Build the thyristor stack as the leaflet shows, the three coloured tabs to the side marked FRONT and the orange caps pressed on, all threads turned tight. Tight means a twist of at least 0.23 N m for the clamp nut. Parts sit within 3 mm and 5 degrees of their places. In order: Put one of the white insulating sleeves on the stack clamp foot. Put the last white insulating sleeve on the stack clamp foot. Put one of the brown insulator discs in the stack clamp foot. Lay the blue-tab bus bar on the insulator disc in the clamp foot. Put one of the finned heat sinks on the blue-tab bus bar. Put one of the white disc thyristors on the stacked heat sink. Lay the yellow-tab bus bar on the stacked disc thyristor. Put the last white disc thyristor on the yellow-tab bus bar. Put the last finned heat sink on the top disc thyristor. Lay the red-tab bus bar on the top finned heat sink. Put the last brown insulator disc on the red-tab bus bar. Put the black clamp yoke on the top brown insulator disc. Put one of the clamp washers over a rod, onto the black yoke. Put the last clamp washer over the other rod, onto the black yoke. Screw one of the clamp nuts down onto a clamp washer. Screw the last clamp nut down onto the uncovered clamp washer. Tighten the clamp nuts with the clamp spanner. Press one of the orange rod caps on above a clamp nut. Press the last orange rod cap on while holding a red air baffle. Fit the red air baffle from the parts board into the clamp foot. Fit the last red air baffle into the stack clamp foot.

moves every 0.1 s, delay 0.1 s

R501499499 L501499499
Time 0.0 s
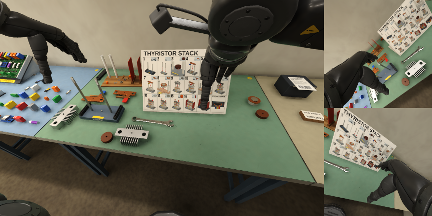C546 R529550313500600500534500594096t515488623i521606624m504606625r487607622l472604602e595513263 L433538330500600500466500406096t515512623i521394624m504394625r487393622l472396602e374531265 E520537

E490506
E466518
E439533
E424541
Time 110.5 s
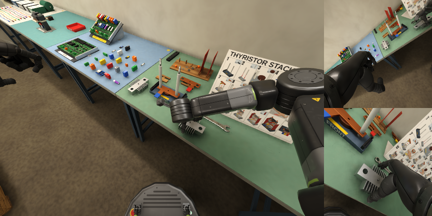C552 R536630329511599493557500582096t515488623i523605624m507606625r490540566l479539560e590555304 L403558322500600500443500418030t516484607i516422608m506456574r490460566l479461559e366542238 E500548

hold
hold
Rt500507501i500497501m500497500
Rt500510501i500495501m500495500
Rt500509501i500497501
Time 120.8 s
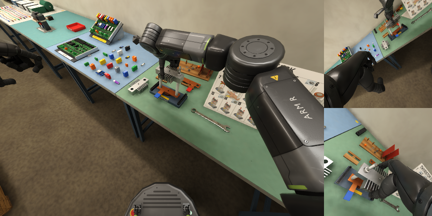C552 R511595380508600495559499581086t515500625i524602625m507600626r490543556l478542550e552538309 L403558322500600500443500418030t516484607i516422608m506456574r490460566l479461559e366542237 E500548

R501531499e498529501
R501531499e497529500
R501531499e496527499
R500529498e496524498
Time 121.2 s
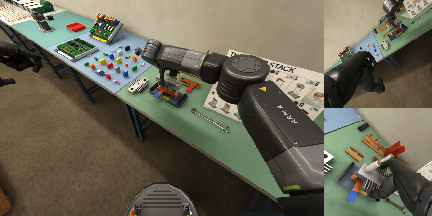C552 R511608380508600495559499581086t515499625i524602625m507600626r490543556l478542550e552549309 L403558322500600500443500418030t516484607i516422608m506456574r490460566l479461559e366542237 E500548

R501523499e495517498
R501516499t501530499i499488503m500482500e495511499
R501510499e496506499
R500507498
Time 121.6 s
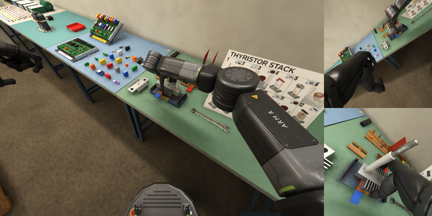C552 R511618380508600495559499581086t515499625i524603625m507600626r490543556l478542550e551557309 L403558322500600500443500418030t516484607i516422608m506456574r490460566l479461559e366542237 E500548

R501503499
R501499499
hold
hold
hold
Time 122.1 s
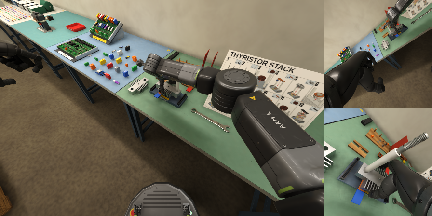C552 R511620380508600495559499581086t515499625i524603625m507599626r490543556l478542550e551558309 L403558322500600500443500418030t516484607i516422608m506456574r490460566l479461559e366542237 E500548

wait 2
R501499499t500515501i499494502m500491500
Rt499500500i500501500m500499500
Rt500499500m500501500
Rt500499500i500501499m500502500
Rt500499500m500503500
Rt500499500m500503500
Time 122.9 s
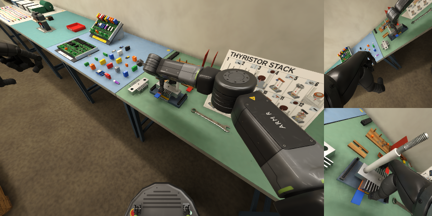C552 R511620380508600496559499581091t515496624i523603625m507601626r490543556l478542550e551558309 L403558322500600500443500418030t516484607i516422608m506456574r490460566l479461559e366542237 E500548

Rt501493499i500502499m500504500r500499504l500499503
Rt501492499i500503499
Ri501504499r500498507l501498506
Rm499501499l500499503
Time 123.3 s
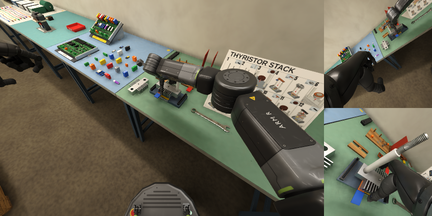C552 R511620380508600496559499581096t515488623i523604625m507605626r490542559l478541553e551558309 L403558322500600500443500418030t516484607i516422608m506456574r490460566l479461559e366542237 E500548

Ri501503499r500500503l501498504
Rt500501500i500501500r500500502l501499503
R501493499i500499500m500501500r500500502
R499484500l500500502
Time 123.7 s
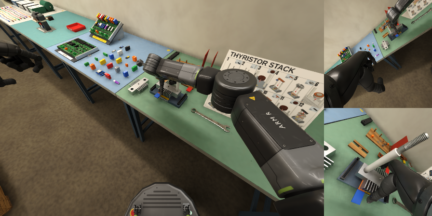C552 R511619380508600495559499581096t516488623i524606624m506606625r490541564l479539558e551558309 L403558322500600500443500418030t516484607i516422608m506456574r490460566l479461559e366542237 E500548

R498470502r500500502
R498457502r500499501
R499447501
R500439500
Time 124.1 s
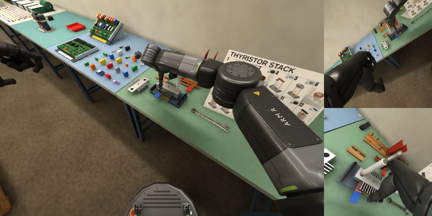C552 R510608381508600496559499581096t515488623i524606624m506607625r490540566l479539559e551553309 L403558322500600500443500418030t516484607i516422608m506456574r490460566l479461559e366542237 E500548

R501438499
R501439499
R501446499
R501455499
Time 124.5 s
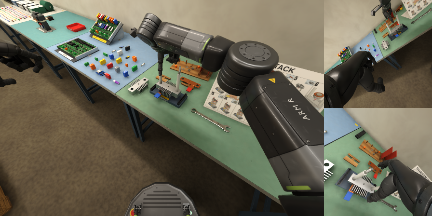C552 R510585381508600496559499581096t515488623i524606624m506607625r490540566l479539559e551541309 L403558322500600500443500418030t516484607i516422608m506456574r490460566l479461559e366542237 E500548

R501468499
R501478499
R501487499
R501493499
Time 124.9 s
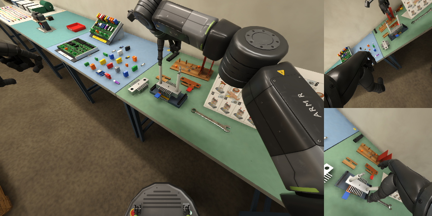C552 R510574381508600495559499581096t515488623i524606624m506607625r490540566l479539559e549534308 L403558322500600500443500418030t516484607i516422608m506456574r490460566l479461559e366542237 E500548

hold
hold
hold
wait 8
R510499491500501500500t500509501i500492501m500496500
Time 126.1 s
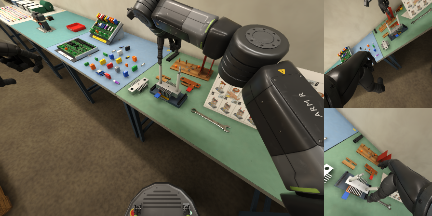C552 R510573381508600495559499581096t515488623i524606624m506607625r490540566l479539559e549533308 L403558322500600500443500418030t516484607i516422608m506456574r490460566l479461559e366542237 E500548

R520501483500503500500t500510501i500490501m500490500
R533502473500505500500t499510501m500488500
R541503466499506500500t499507500i500493500m500489500
R547503460499507500500m500495500e558489493
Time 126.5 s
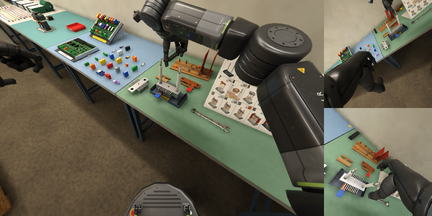C552 R518574375508600495562498578082t515498624i524596625m506596625r490540566l479539559e559533309 L404558322500600500443500418030t516484607i516422608m506456574r490460566l479461559e366542237 E500548

R548504458499508500500t500505501m500499500e554477487 Le500501500
R548504458499508500500t500501500m500499500e549468481
R549505458498508500500e545467477
R549505458498508500500e545472474
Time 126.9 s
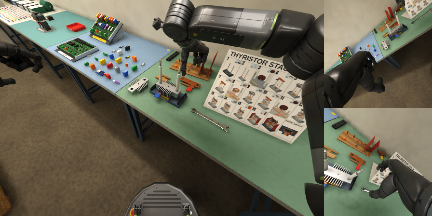C552 R535576359508600494570499572074t515503624i524592625m506593625r490540566l479539559e580526304 L403558322500600500443500418030t516484607i516422608m506456574r490460566l479461559e366542237 E500548

R550505458498508500500m500499500e544482474
R549505459499508500500e541486473
R550505459498508499500e541490471
R550504460498508499500e542495469
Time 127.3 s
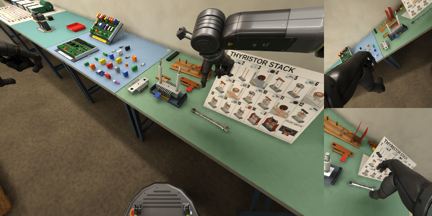C552 R553578344507599493577500564074t515502624i524592625m506592625r490540566l479539559e597518294 L403558322500600500443500418030t516484607i516422608m506456574r490460566l479461559e366542238 E500548

R551505461498508500500e542503468
R552505464499508500500
R553505466499508500500
R554505468499508499500
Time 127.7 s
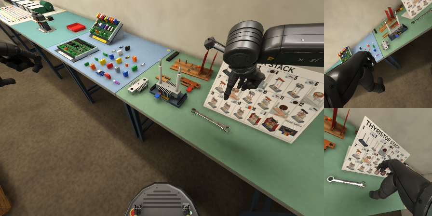C552 R572580330506599490583500556074t515502624i524592625m506592625r490540566l479539559e613518282 L403558322500600500443500418030t516484607i516422608m506456574r490460566l479461559e366542238 E500548

R556505470499508499500
R558506472499508499500
R558505474499508500500
R558506476499508500500
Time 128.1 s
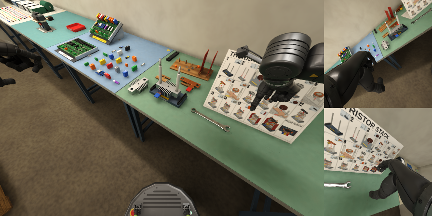C552 R593583318506599489588500547074t515502624i524592625m506592625r490540566l479539559e628525265 L403558322500600500443500418030t516484607i516422608m506456574r490460566l479461559e366542238 E500548

R558506479499508499500
R560506481499508499500
R560505484499508499500
R561505486499508499500
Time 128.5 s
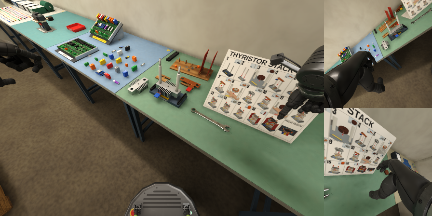C552 R618585310504599487593501536074t515502624i524592625m506592625r490540566l479539559e639540243 L403558322500600500443500418030t516484607i516422608m506456574r490460566l479461559e366542238 E500548

R561505488499508499500
R562506490499508499500
R562506492499508499500
R562506494500508499500
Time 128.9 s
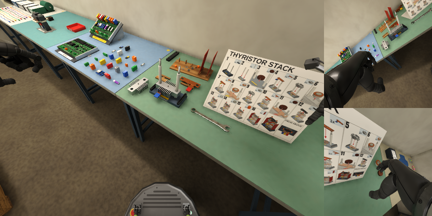C552 R642587305503599485597501526074t515502624i524592625m506592625r490540566l479539559e640549231 L403558322500600500443500418030t516484607i516422608m506456574r490460566l479461559e366542238 E500548

R562505495500508499500
R562505495500507499500
R562505495499507499500
R562505495499507499500
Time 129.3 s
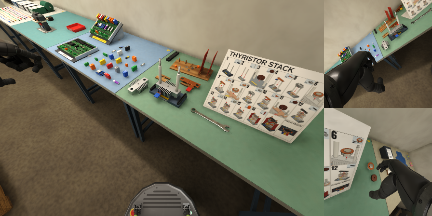C552 R662589303502599484598501518074t515502624i524592625m506592625r490540566l479539559e640551228 L403558322500600500443500418030t516484607i516422608m506456574r490460566l479461559e365542238 E500548

R563505495500508499500
R561508496500508499500
R559512496500508499500
R551523497500507499500
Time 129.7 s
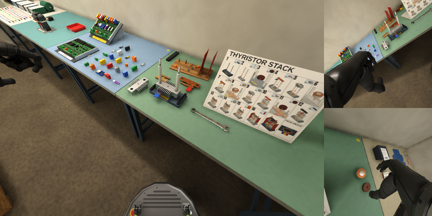C552 R686592300500599483600501507074t515502624i524592625m506592625r490540566l479539559e640550230 L403558322500600500443500418030t516484607i516422608m506456574r490460566l479461559e365542238 E500548

R541534499500507499500
R521547503500505499500
R504551508
R493547510501501499500
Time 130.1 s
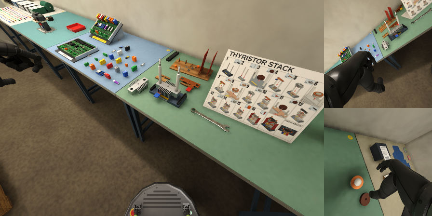C552 R699607300499598482600501499074t515502624i524592625m506592625r490540566l479539559e640547237 L403558322500600500443500418030t516484607i516422608m506456574r490460566l479461559e365542238 E500548

R492537509
R494525506
R497517503
R499508501500500500500
